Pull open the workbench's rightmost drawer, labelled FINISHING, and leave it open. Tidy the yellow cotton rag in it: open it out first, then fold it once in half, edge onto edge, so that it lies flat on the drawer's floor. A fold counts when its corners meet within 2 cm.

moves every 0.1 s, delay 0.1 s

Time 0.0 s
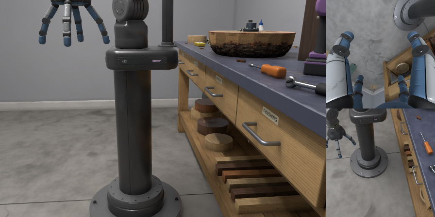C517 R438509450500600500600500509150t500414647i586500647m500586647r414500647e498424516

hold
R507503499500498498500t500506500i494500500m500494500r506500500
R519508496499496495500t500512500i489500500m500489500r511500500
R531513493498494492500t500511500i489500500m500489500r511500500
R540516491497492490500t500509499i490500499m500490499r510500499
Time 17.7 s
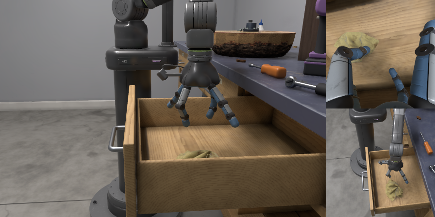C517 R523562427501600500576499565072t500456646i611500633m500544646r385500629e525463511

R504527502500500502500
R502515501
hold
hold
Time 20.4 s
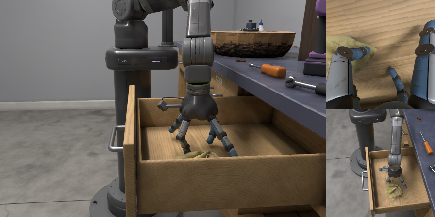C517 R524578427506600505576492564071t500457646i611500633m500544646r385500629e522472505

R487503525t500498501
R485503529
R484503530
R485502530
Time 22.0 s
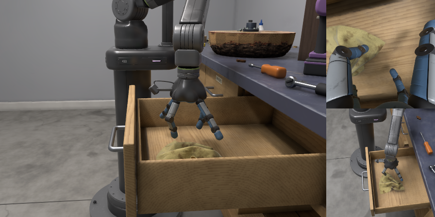C517 R517570436501600501577498563079t500452647i611500633m500547646r385500629e528460515

R510501455500502500500
R509502462500502500500
R508502469
R507502476499501500500
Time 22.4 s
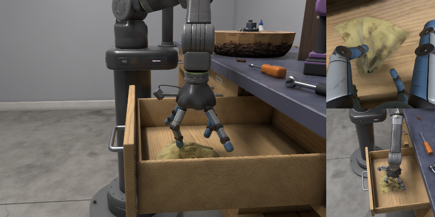C517 R521570419500600502579499561079t500452647i611500633m500547646r385500629e520473503

R504501486
hold
R500500498
hold
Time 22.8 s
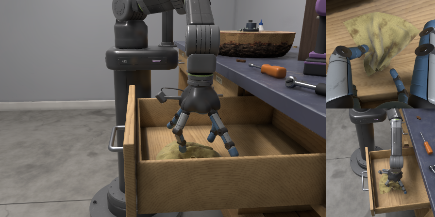C517 R521571415500600501579499561079t500452647i611500633m500547646r385500629e517476500

hold
R499507499
R498514497
R496518495
R495517493
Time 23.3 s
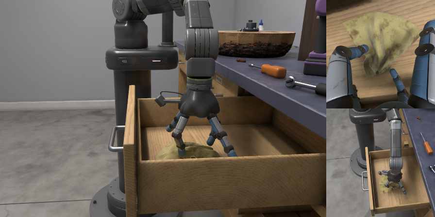C517 R521575414500600501579499561079t500452647i611500633m500547646r385500629e516479499

R495515494
R498513497
R499508499
Rm500501501
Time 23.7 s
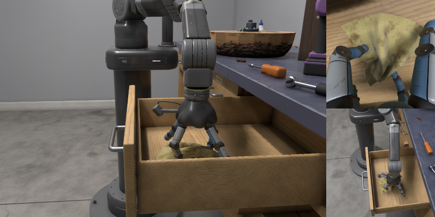C517 R520579413500600501579499561079t500452647i611500633m500548646r385500629e514482497

hold
R500503501
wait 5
R500502501
hold
hold
hold
R501503503500499500500t500494500m500507501
R504503506499497501500t500487499m500515500
R507502509499495501500t500480499m500523500
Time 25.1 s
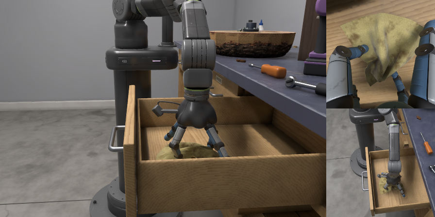C517 R520579413501600501579499561083t500449647i611500633m500549647r385500629e514482498

R509502510499495501500t500478498m500530498
R508503510500495501500t500483500m500533496
R509503510500495501500t500487501m500532494
R508501510500495501500t500487501m500527492
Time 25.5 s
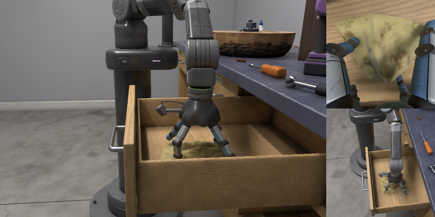C517 R523579416500600500575500566143t500424646i611500633m500583645r385500629e518480500

R508501511500495500500t500492500m500511497
R507502511500495500500t500495499m500492504
R507502511500495500500m500485507
R507502511500495500500m500488505
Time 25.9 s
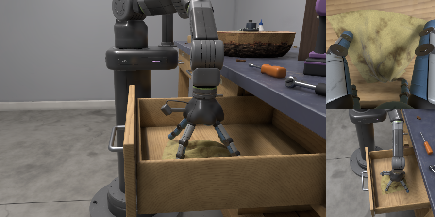C517 R525579419500600500572500570150t500413646i611500633m500598641r385500629e520479502

R507501510500496499500
R506501509501496499500t500502502m501496502
R504502505501498500500t500503502
R501502503t500504502m501498501
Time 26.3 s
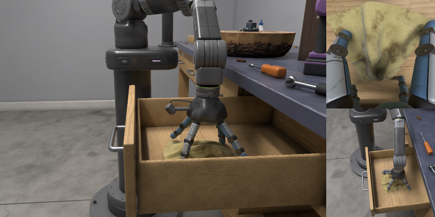C517 R528579423500600500568500574150t500411645i611500633m500587646r385500629e523477505

Rt500505502m501498501
Rt500505502
Rt500505502
R500493500t500508501m500494500
R500481500500499500500t500513501m500489500
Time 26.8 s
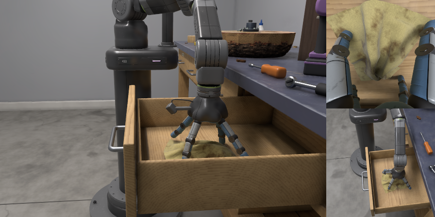C517 R528579423500600500567500574150t500412646i611500633m500586647r385500629e523477505

R502473500500495499500t500512500m500489499
R504473500500489499500t500509499m500490499
R506481500500483500500t500506499m500490499
R508490499500479500500t500505500m500488500
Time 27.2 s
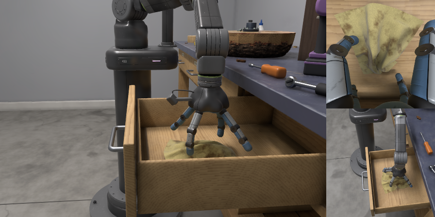C517 R529571423501600500561500579127t500428647i611500633m500571647r385500629e524471507

R509497499500477500500t500506500m500488500
R509500499500477500500t500507500m500487500
R508501500500477500500t500508500m500488500
R508501500500477500500t500508500m500488500
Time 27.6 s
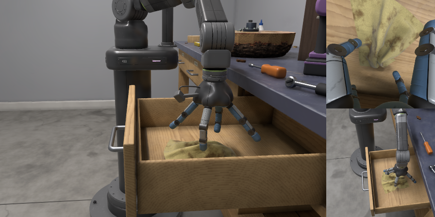C517 R532570423500600500536500593104t500436647i611500633m500556646r385500629e523471506

R508501499500477500500t500508500m500489500
R509501500500477500500t500508500m500495500
R509502500500477500500t500508500m500496500
R509501500500477500500t500509500
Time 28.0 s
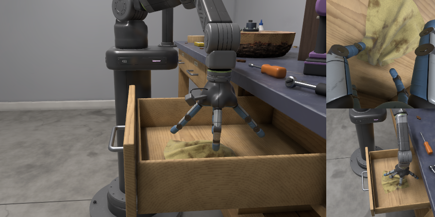C517 R535570423500600500512500599085t500445647i611500633m500546647r385500629e523471506

R508501499500478500500t500504500i504500497m500492499
R508501500500479500500t500515497i501500499m500476493r505500504
R507501500500482500500t500504500i504500497m500501500r500501500
R506501500500484500500r499500499
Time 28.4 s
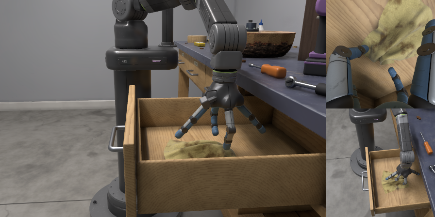C517 R538570422500600500484500599065t500455646i612500631m500536645r386500630e522472505

R504500499500487500500
R503501500500490500500r499500499
R503500500500493500500
Ri502500498
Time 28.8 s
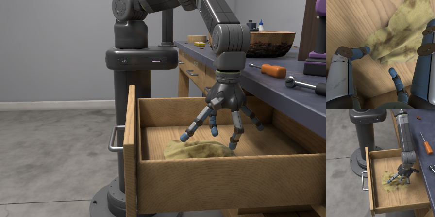C517 R539570422500600500467500594071t500456647i613500631m500543646r386500629e522473505

R501500500
hold
hold
R500510500
R500520499
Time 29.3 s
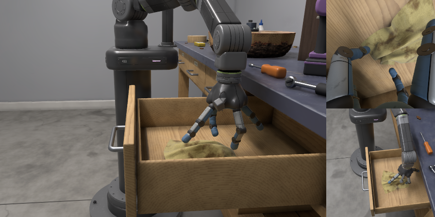C517 R540571422500600500464500593071t500456647i613500631m500544646r386500629e522473505

R500525499
R500521499
R500513500
hold
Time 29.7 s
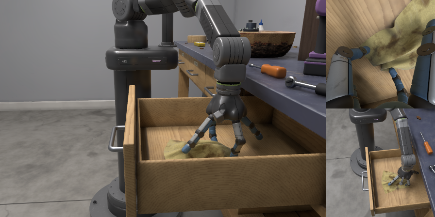C517 R540579422500600500464500593071t500456646i613500631m500544646r386500629e521479503

R500502500
hold
hold
hold
Rm500499501
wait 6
R500502501499501500500t500493501m500506501
R501503502499504500500t500486500m500513500
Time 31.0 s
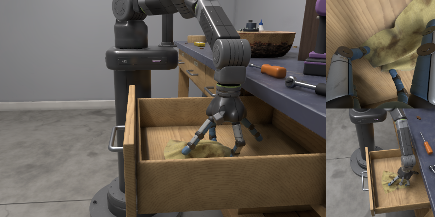C517 R540579422500600500464500593073t500455647i613500631m500544647r386500629e521479503

R503502504499506499500t500479500m500522500
R503502505500507499500t500475498m499529499
R504503505500508500500t500481499m499533497
R504503505499508500500t500486500m499533494
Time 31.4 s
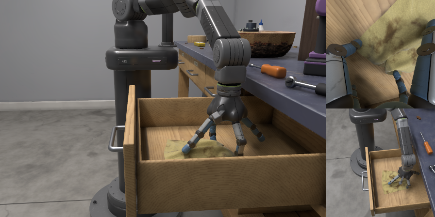C517 R541579423500600500472500596128t500428646i613500631m500572646r386500629e522478504

R505502505499508500500t500490501m500530492
R506500505499508500500t500492501m500524492
R506501504500508500500t500494500m500500502
R506502504500507500500t500493499m500487507
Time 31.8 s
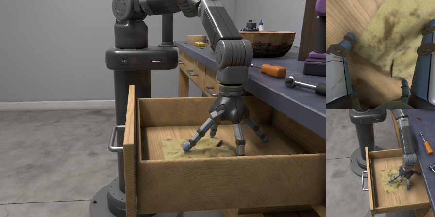C517 R543579425500600499481501598150t500417647i613500631m500603638r386500629e523478506

R506502504500507500500t500496499m500484508
R507503505500507500500
R507502505501508500500m500494502
R508503504500508500500m499495502
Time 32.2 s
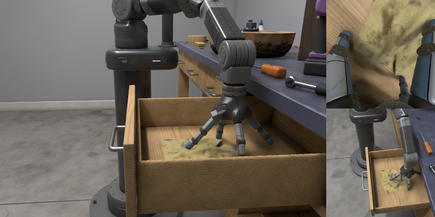C517 R545580426500600499489501599150t500411646i613500631m501590645r386500629e525478507

R507502503500506500500t500502500m498495502
Rt500503501m498495502
Rt500503501
Rt500503501m497495502
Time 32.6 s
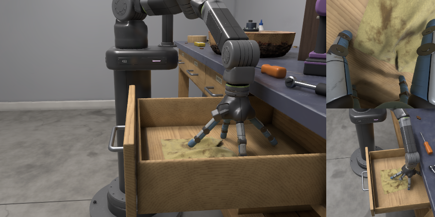C517 R547580427500600500496500600150t500412646i613500631m501587646r386500629e525479507

Rm497495502
Rt500503502
R500495500t500508501i502500498m499492501
R500486501t500513501m499487501
R496478500500502500500t500512500m500487500
R489474499500504500500t500505500i502500498m500499500
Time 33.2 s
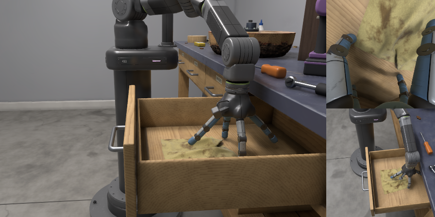C517 R547576427500600500496500600134t500424647i613500631m500575647r385500629e526476508

R480480498500505500500t500509502i500500499m500484502r503500503
R476490497500506500500t500496500i502500498m500498500r499500500
R476499497500506500500t500500499m500498499
R479503497500506500500t500500499
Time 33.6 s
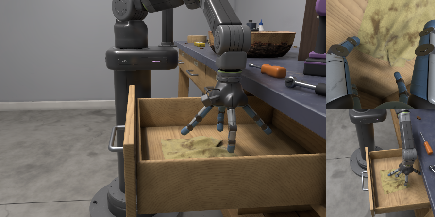C517 R540571427500600500502500600126t500426648i611500633m500568648r386500629e526471509

R485503498500504500500t500512501i502500498m500483500r501500501
Rt500502500i503500497m500501500r499500499
Ri504500496
R499500500i504500496m500509499
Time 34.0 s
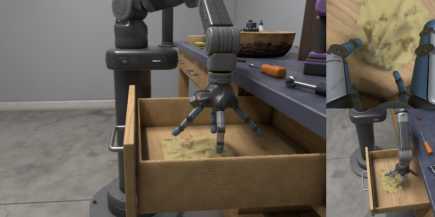C517 R536572426500600500507500600121t500431647i610500633m500567648r386500630e525470508

hold
hold
R500509500
R501517501
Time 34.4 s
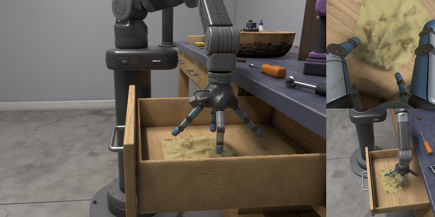C517 R535572426500600500507500600126t500429647i610500633m500571647r387500630e525470508

R500522502i504500496
R501518502
R500512501
hold
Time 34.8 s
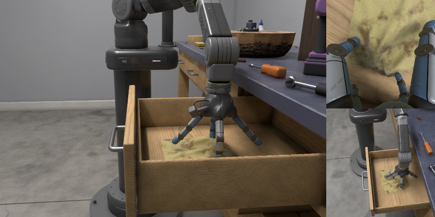C517 R535579427500600500507500600126t500429647i610500633m500571647r387500630e525474507

Ri504500496
Rt500499500
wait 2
R500502500i504500496
R500503500
Rt500500499
R500504501
Ri504500497
Rm499499501
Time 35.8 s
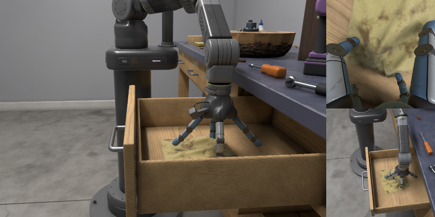C517 R536579426500600500507500600127t500429646i609500634m500572646r387500630e524475507

hold
Ri504500496
Rt500500501
Ri504500497
Ri503500498
Rt500497500i503500497m498503500
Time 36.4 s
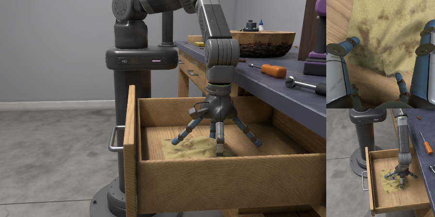C517 R536579426500600500507500600127t500428647i613500631m500571647r387500630e524475507

R502504500499503500500t500490500m498509500
R505504501499505500500t500483499i502500498m498517499
R507503501499507500500t500486499m499517499
R508503501499507500500t500491498m500511498
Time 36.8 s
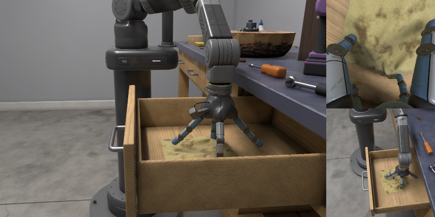C517 R537579426500600500510500599150t500415646i612500631m499585646r387500630e525475507

R509503500499507500500t500499500
R509503500499507500500t500502500m500499500
R507503500m499498500
Rm498498500
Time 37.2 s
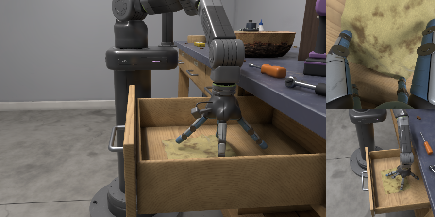C517 R539579426500600500518500598150t500412646i613500631m501592645r387500630e525477508

Rt500502501m498497500
Rm497496499
Rt500502501m497495498
R501503500499501500500t500503501m497494497
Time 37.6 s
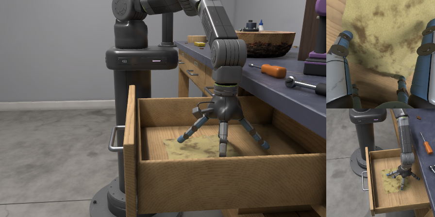C517 R540579426500600500519500598150t500413646i613500630m501591646r387500630e525477507

R501503497499503500500m499496498
R501503493500504500500m500498499
R501503491500505500500t500503502m500499501
R500503491501505500500m500499502
